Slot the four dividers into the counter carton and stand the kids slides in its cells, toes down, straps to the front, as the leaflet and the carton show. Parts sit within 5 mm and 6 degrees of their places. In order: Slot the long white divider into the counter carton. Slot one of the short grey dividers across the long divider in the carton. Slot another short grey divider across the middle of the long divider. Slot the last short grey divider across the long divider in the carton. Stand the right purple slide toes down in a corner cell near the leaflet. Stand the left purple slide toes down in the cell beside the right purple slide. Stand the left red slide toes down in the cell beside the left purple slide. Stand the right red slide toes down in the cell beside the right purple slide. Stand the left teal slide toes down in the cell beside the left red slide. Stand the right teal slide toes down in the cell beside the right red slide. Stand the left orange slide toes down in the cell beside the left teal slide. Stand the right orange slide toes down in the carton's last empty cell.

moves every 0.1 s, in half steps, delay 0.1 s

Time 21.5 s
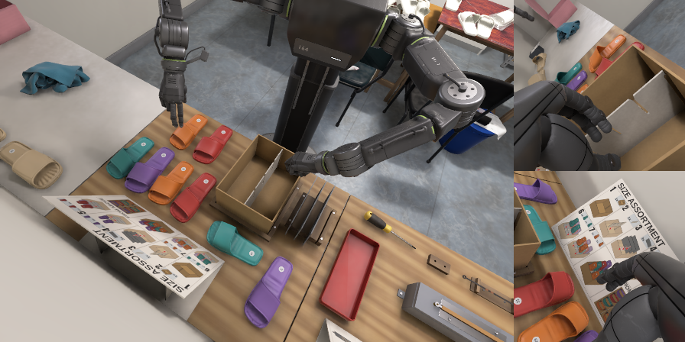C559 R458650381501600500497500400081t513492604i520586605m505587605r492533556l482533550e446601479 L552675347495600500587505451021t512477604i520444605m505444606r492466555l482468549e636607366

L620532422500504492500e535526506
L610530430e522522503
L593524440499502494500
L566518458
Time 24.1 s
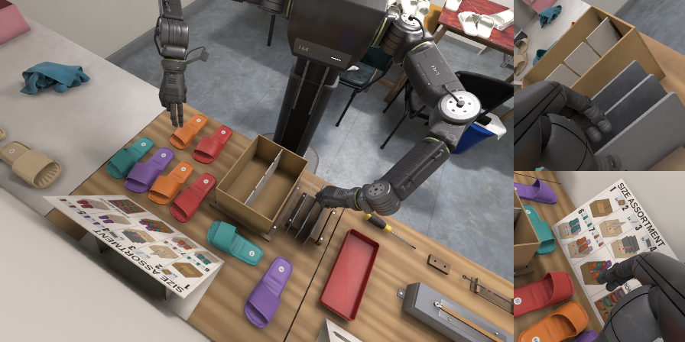C559 R458650381501600500497500400081t513492604i520586605m505587605r492533556l482533550e446600479 L574690332500600500586500449021t512478604i520444605m505445605r491466555l482468550e639618367

Lm500497500
L499510504m500494501
Lt500497500i500503500m500500501
Lt500495500i500505500m500502502
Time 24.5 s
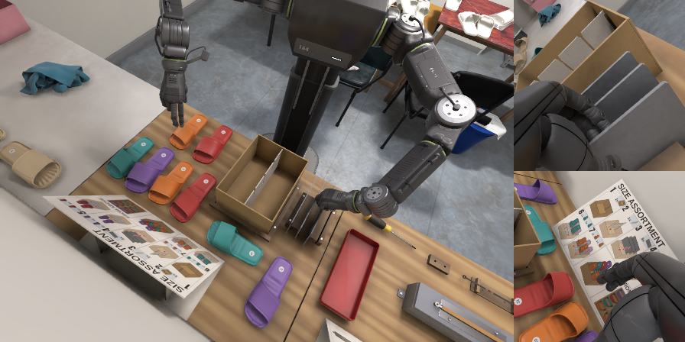C559 R458650381500600500497500400081t513492604i520586605m505587605r492533556l482533550e446600479 L575693332500600500586500449019t512478604i520444605m505448604r491466555l482468550e639619367

Lt500495500i500505500
Lt500495500i500505500m500503501
Lt500495500i500505500m500504500
Lt500495500i500506500m500505500
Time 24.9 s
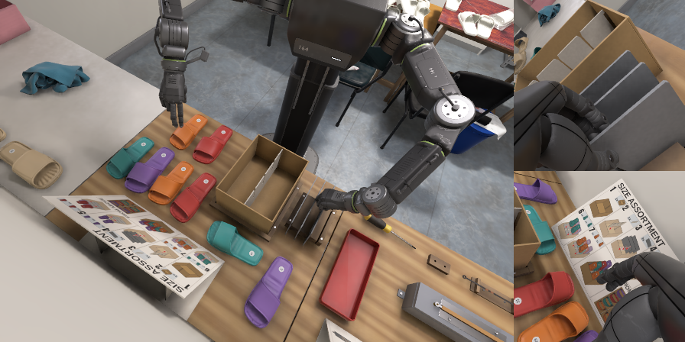C559 R458650381501600500497500400081t513492604i520586605m505587605r492533556l482533550e446600479 L575693332500600500586500449008t513472605i520450606m505453605r491466555l482468550e639619367

Lt500495500i500506500m500504500
Li500506500m500501500
Lt500495498i499502499m500502498
Lt501490496i498503498m500505497r500500498l500499498
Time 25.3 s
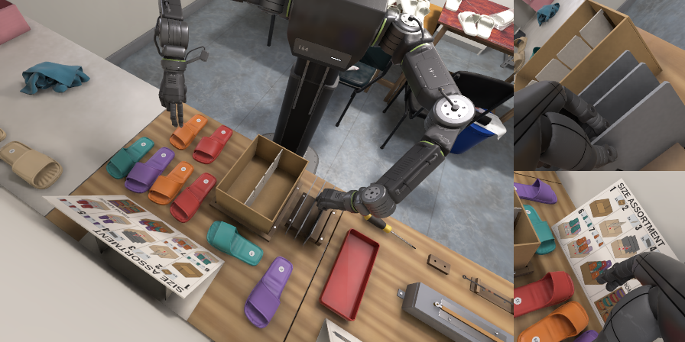C559 R458650381501600500497500400081t513492604i520586605m505587605r492533556l482533550e446600479 L574694332500600500586500449001t513469605i521456606m505456606r491466555l482468550e639619367

L501494502t502485494i498506496m500507496l501500498
L501466502i499504497r500500497l501500498e502476499
L501430502t502484494i499507496m499508496l501500498e511458498
L502390500r500500498e522438503
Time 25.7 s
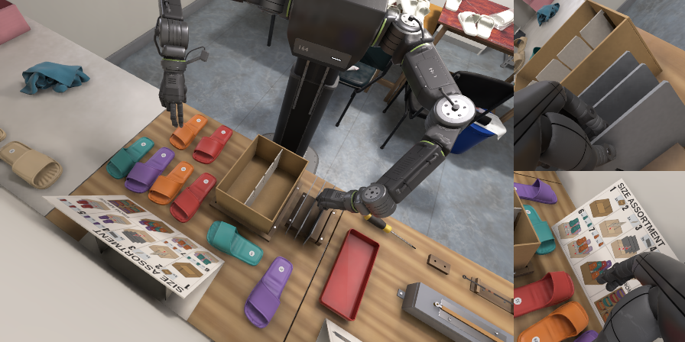C559 R458650381501600500497500400081t513492604i520586605m505587605r492533556l482533550e446601479 L574691332500600500586500449000t513467604i520456605m506456605r492466553l483467547e639616367

L503366503r500500498l500500498e523428506
L501350502e521428507
L503348505500498500500m499509496r500500498l500500498e522426511
L505358512500490500500e529434515
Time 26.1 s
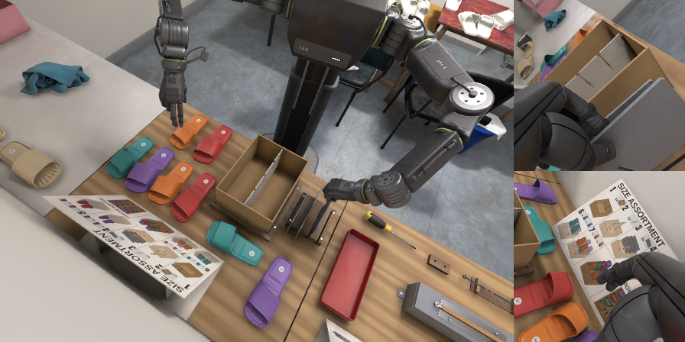C559 R458650381501600500497500400081t513492604i520586605m505587605r492533556l482533550e446601479 L574671332500600499586499449000t513467604i521456605m506456605r492466551l482467545e644605368

L510378519501478502500i498506498m498509496r500499498l500499499e542440522
L513416530501466502500
L518454537501456502500
L518480544501450502500
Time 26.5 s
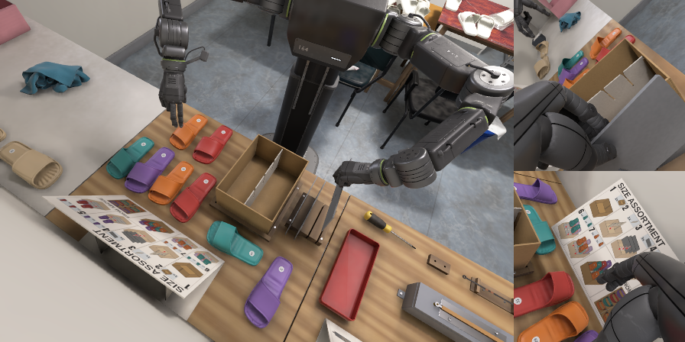C559 R458650381501600500497500400081t513492604i520586605m505587605r492533556l482533550e446601479 L576654335500600499591500460000t513467604i520456605m505457605r492466549l482466544e652597372

L520494544501448504500i498507497r500499499l500499499
L516498543499448504500
L512500542499446504500
L504500542499446504500
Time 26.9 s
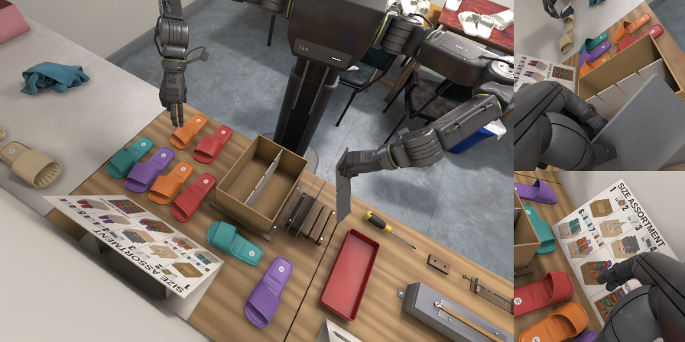C559 R458650381501600500497500400081t513492604i520586605m505587605r492533556l482533550e446601479 L578653341499600499599501486000t513467604i520456605m505457605r492465548l482465543e662594379

L495498540501446504500e533492524
L483498535501448504500e521498515
L468498529501448504500e505498503
L451498523501448504500e480488489
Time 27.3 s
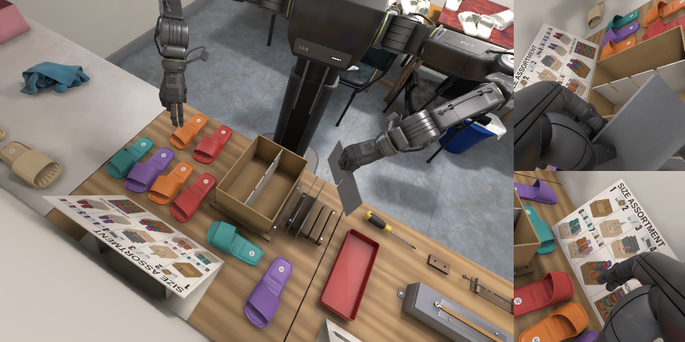C559 R458650381501600500497500400081t513492604i520586605m505587605r492533556l482533550e446601479 L577653346498600498599502515000t513467604i520456605m505457605r492465548l482465543e666593382

L434498519499446504500e457484475
L414496514499446504500e431486461
L395496510499446504500e407486451
L376494501499446504500e377482446
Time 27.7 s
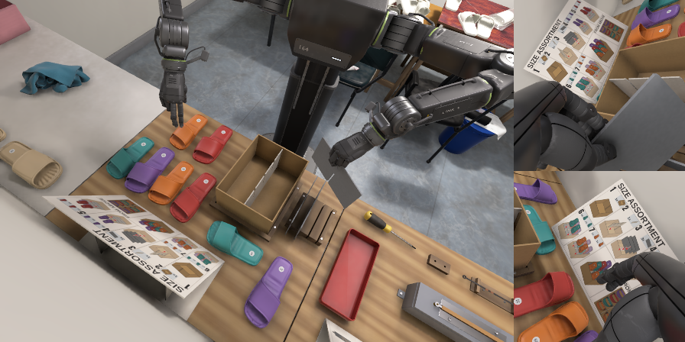C559 R458650381500600500497500400081t513492604i520586605m505587605r492533556l482533550e446600479 L567653349498600497591503542000t513467604i520456605m505457605r492465548l482465543e658591377

L359494495499448506500e353486446
L350494491499450506500e336488454
L345496487499454506500e328496465
L343496485497456503500t500485494r500499499e322498480
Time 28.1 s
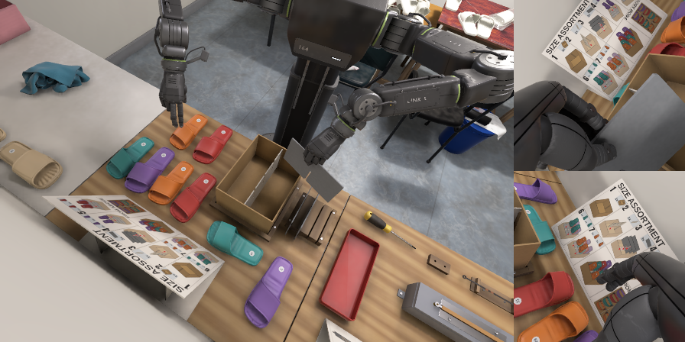C559 R458650381500600500497500400081t513492604i520586605m505587605r492533556l482533550e446601479 L546652348497600496576504565000t513467604i520456605m505457605r492465548l482465543e635588369

L345496485497456503500
L355498488498460501500
L368504491496464501500
L400518498493474496500
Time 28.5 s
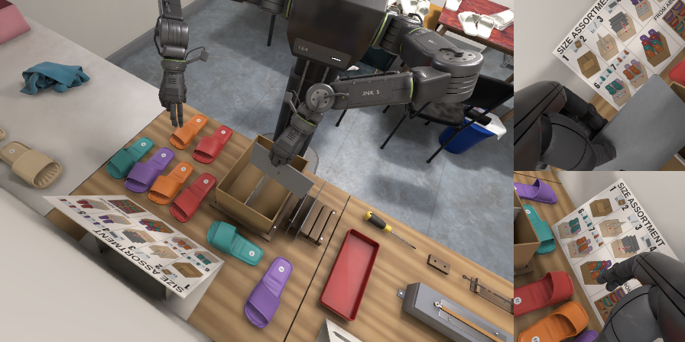C559 R458650381501600500497500400081t513492604i520586605m505587605r492533556l482533550e446601479 L522652345498600495560505580000t513467604i520456605m505457605r492464547l482465543e609589369

L433530504492484492500
L466528506492492492500
hold
hold
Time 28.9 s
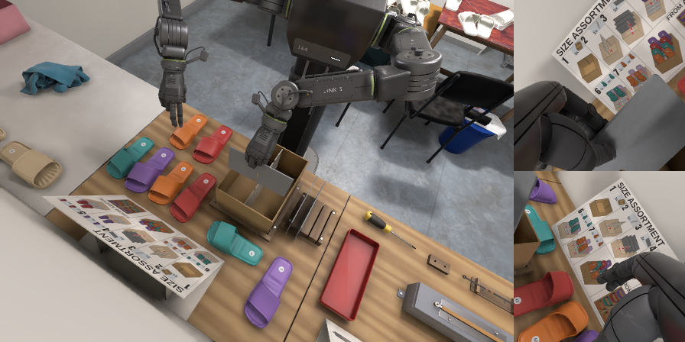C559 R458650381501600500497500400081t513492604i520586605m505587605r492533556l482533550e446601479 L511656345502600491552506585000t513467604i520456605m505457605r492464547l482465543e597593371

hold
hold
hold
L501506502497504497500e489498503
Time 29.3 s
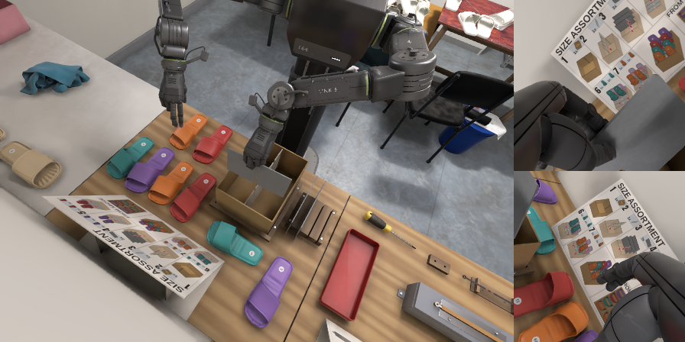C559 R458650381501600500497500400081t513492604i520586605m505587605r492533556l482533550e446601479 L511656345502600490552507585000t513467604i520456605m505457605r492464547l482465543e596593371

L502514500492508492500
L502520500490510489500
L504522501490510489500
L504520501494508492500
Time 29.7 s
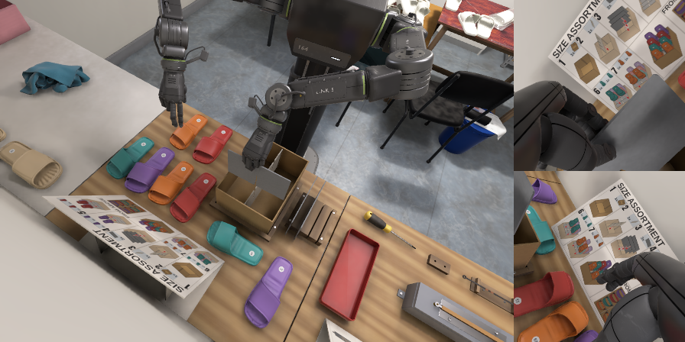C559 R458650381501600500497500400081t513492604i520586605m505587605r492533556l482533550e446600479 L511659344506599486556508582000t513467604i520456605m505457605r492464547l482465543e594593372

L504520501i498506498m499509495
L502518500
L501518502
L497512505
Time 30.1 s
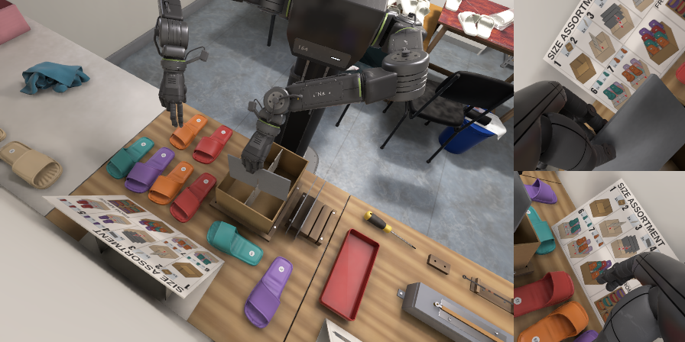C559 R458650381501600500497500400081t513492604i520586605m505587605r492533556l482533550e446600479 L511662344508598484558508581000t512467604i520455606m502458605r492464547l482465543e593594372

L492510508
L492510508
L497514505501500502500
L504516501501500504500
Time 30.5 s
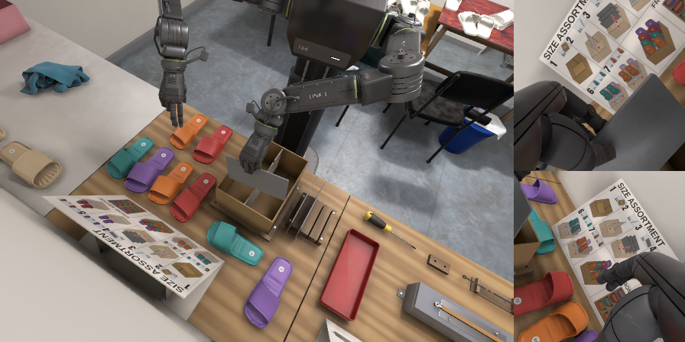C559 R458650381501600500497500400081t513492604i520586605m505587605r492533556l482533550e446600479 L510664345508598485558508581000t512467604i520455606m502458605r492464547l482465543e592596372

L509516498502500507500t500486495i498508497
L515516496504500509500
L518514494506500510500
hold
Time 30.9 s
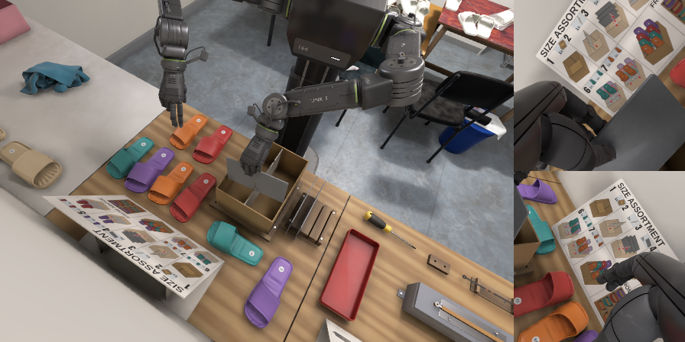C559 R458650381501600500497500400081t513492604i520586605m505587605r492533556l482533550e446600479 L511667345504599486558509581000t512468604i519456606m502458605r492464547l482465543e594598371

L509504498503500505500
hold
L504500501t499485494i499507497m502509495
hold
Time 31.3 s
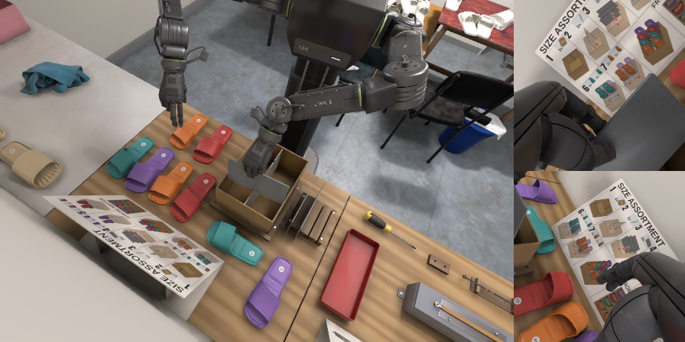C559 R458650381501600500497500400081t513492604i520586605m505587605r492533556l482533550e446600479 L511668344502599488557509581000t512468604i519456606m501459605r492464547l482465543e596598370

hold
hold
hold
L504498501
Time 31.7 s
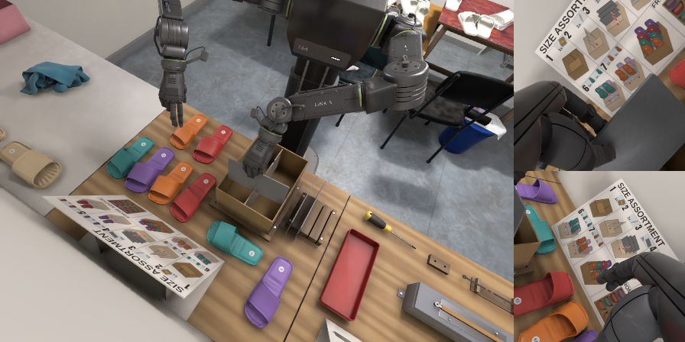C559 R458650381501600500497500400081t513492604i520586605m505587605r492533556l482533550e446600479 L512668344502599488557509581000t512468604i520456605m502459605r492464547l482465543e596598370

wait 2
L504510499501506502500
L504524499501512502500e505512497
L504544499501512502500
L504560499e497548495
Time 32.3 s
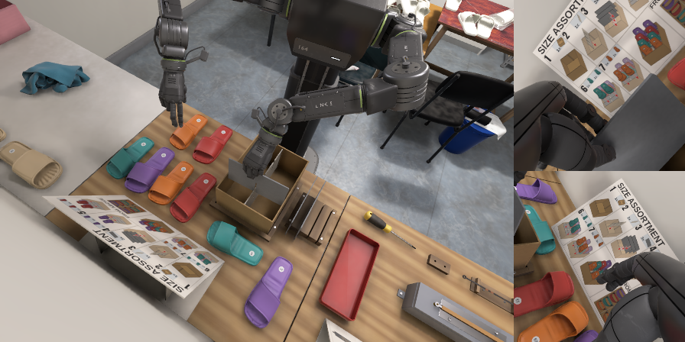C559 R458650381501600500497500400081t513492604i520586605m505587605r492533556l482533550e446601479 L512670344501599488560509579000t512468604i520456605m502459605r492464547l482465543e596600370

L504578501e497568495
Re501496496 L504590501500498500500t498485494i498507497m503509494e492580498
L504594501500496500500e489576503
L504590501e486570507
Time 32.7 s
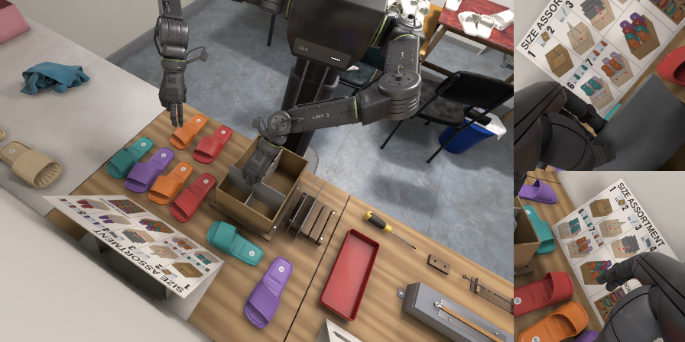C559 R458650381501600500497500400081t513492604i520586605m505587605r492533556l482533550e446600479 L512682344501599489562508578000t511468604i519456605m501459605r492464547l482465543e596610369

L502572500e488560507
L504554501500498502500t499488496i499505498m503508495
L504532501t499496499i500502500m501503499
Lt500501500i500499500m498500500
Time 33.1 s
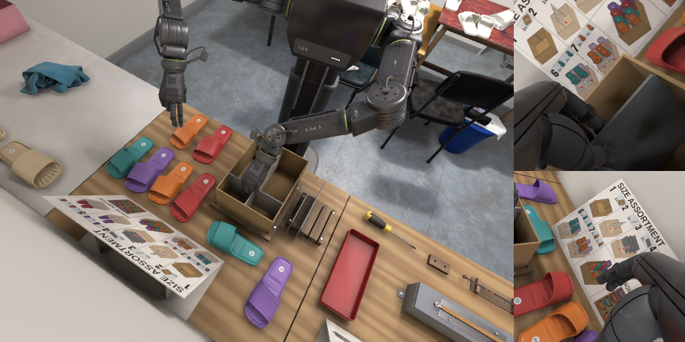C559 R458650381501600500497500400081t513492604i520586605m505587605r492533556l482533550e446600479 L512693344501599489560508579000t512468604i519456605m505458605r492464547l482465543e594618370

Lt499501500i500499500m496499500
Lt500501499i500498499m498498499
Lt500502500i500497500m499498500
Lt500505500i500493500m500493500r500501502l500500501
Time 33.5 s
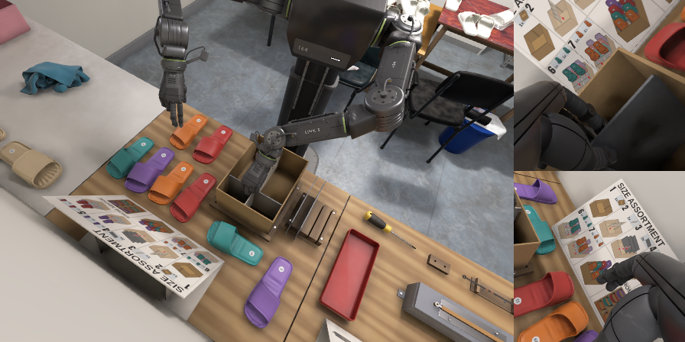C559 R458650381501600500497500400081t513492604i520586605m505587605r492533556l482533550e446600479 L512694344500599489560509579003t511470604i519454605m501456605r492464547l482465543e594619370

Lt501508500i500490500m501489500r500501503l500501503
Lt501506500m502490500r500503504l501502503
Lm503493501r500501505l501501504
Ll500500503
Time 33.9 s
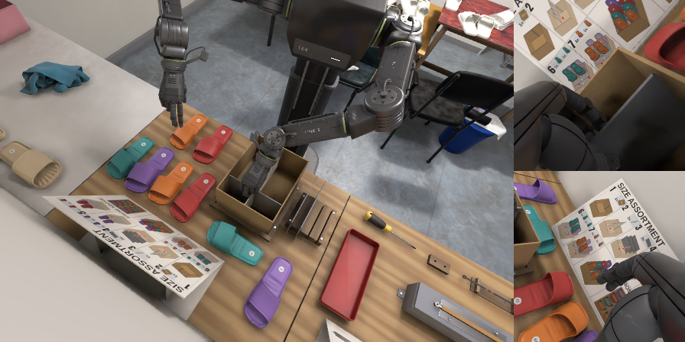C559 R458650381501600500497500400081t513492604i520586605m505587605r492533556l482533550e446600479 L512694344500599489560509579020t512477604i519445605m502445605r492466551l482467546e594619370

L501498502m502499500r500499503
Lr500500502l500500501
Lm501500500l500501502
Ll500500501
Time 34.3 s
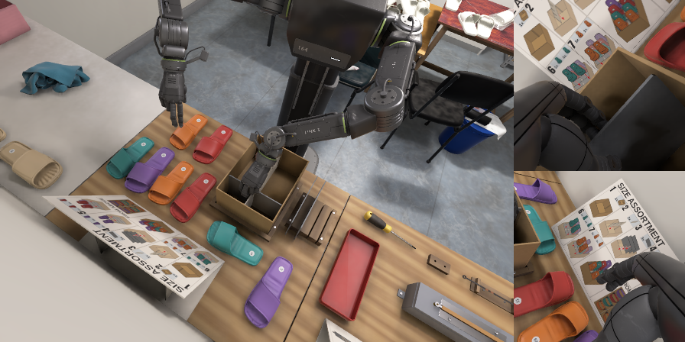C559 R458650381501600500497500400081t513492604i520586605m505587605r492533556l482533550e446600479 L512694344500599489560509579022t512478605i519444605m505444605r492466555l482467549e594619370

Ll500500501
L504492501
L504464501
L506432499500502500500
L521412499500512498500
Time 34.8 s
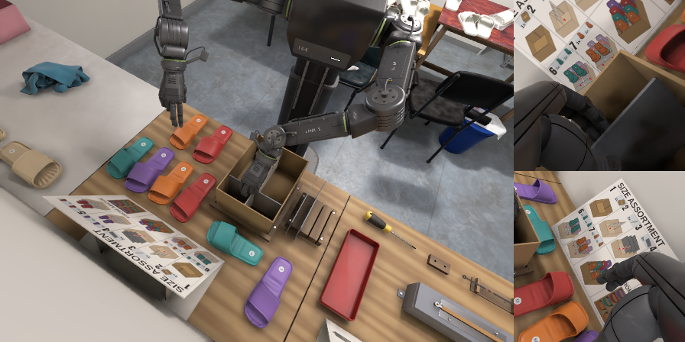C559 R458650381501600500497500400081t513492604i520586605m505587605r492533556l482533550e446600479 L512691344500599489560509579022t512478605i520444605m505444605r492466555l482467550e595617369

L538410495500526498500
L557434493502538499500e577442479
L570458492504548499500
L576478492505552497500
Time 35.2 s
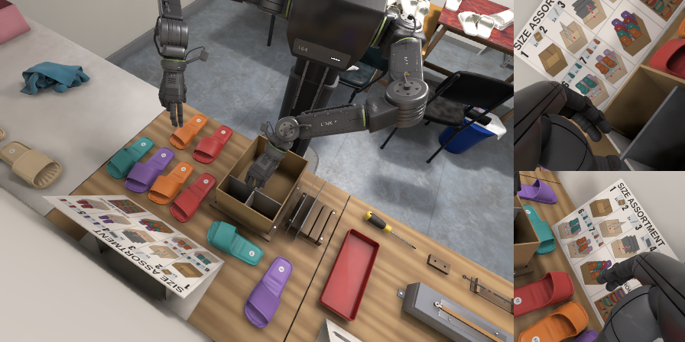C559 R458650381501600500497500400081t513492604i520586605m505587605r492533556l482533550e446600479 L518679343500599489572508568022t512478605i519444605m505444605r492466555l482467550e606608366

L576488492505554497500
L576492492505554497500
L574492491505556497500
L574492491505556497500
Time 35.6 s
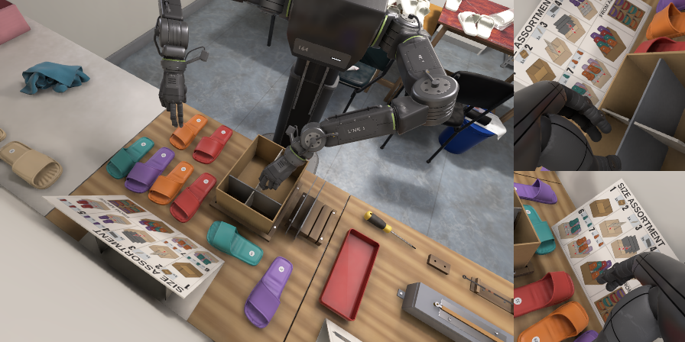C559 R458650381501600500497500400081t513492604i520586605m505587605r492533556l482533550e446600479 L530678341499600492589504545022t512478605i519444605m505444605r492466555l482467550e619603365

L573492489502554499500
L573492489502554499500
L573492489502554499500
L574492491504556499500
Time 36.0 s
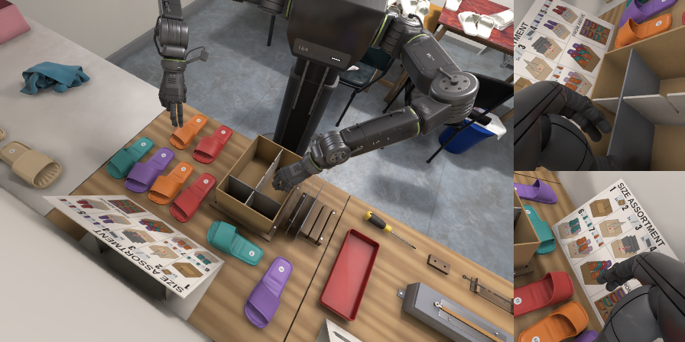C559 R458650381501600500497500400081t513492604i520586605m505587605r492533556l482533550e446600479 L541677340499600494598502518022t512478605i519444605m505444605r492466555l482467550e629603366

L574492491504556499500
L574494491504556499500
L574494491504556499500
L574494491504556499500e529534507
